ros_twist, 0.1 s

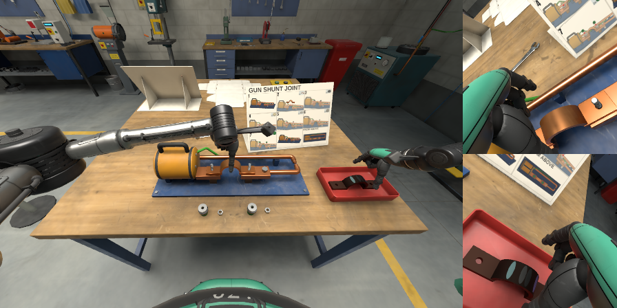R 456 -488 77, 0 0 -100, 100 1 0, 71, tips 15 -12 123, 17 104 124, 5 45 79, -10 40 66, -22 39 60. L 478 2 142, -1 0 -100, -100 -1 1, 72, tips 15 12 123, 15 -106 124, 6 -44 74, -10 -40 66, -21 -39 59. Base. Head 0 42. Camera 103 0 520, 71 0 -70, 0 -100 0

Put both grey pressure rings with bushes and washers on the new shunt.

right_twist: {linear: {x: 0.000, y: 0.000, z: 0.000}, angular: {x: 0.00, y: 0.00, z: 0.00}}
right_gripper: {position: 0.071}
right_thumb: {thumb_x: 0.000, thumb_y: 0.000, thumb_z: 0.000}
right_index: {index_x: 0.000, index_y: 0.000, index_z: 0.000}
right_middle: {middle_x: 0.001, middle_y: 0.004, middle_z: -0.017}
right_ring: {ring_x: 0.000, ring_y: 0.000, ring_z: 0.000}
right_little: {little_x: 0.000, little_y: 0.000, little_z: 0.000}
left_twist: {linear: {x: 0.000, y: 0.000, z: 0.000}, angular: {x: 0.00, y: 0.00, z: 0.00}}
left_gripper: {position: 0.072}
left_thumb: {thumb_x: 0.000, thumb_y: 0.000, thumb_z: 0.000}
left_index: {index_x: 0.000, index_y: 0.000, index_z: 0.000}
left_middle: {middle_x: 0.000, middle_y: 0.000, middle_z: 0.000}
left_ring: {ring_x: 0.000, ring_y: 0.000, ring_z: 0.000}
left_little: {little_x: 0.000, little_y: 0.000, little_z: 0.000}
cmd_vel: {linear: {x: 0.000, y: 0.000}, angular: {z: 0.00}}
head: {pan: 0.00, tilt: 0.00}
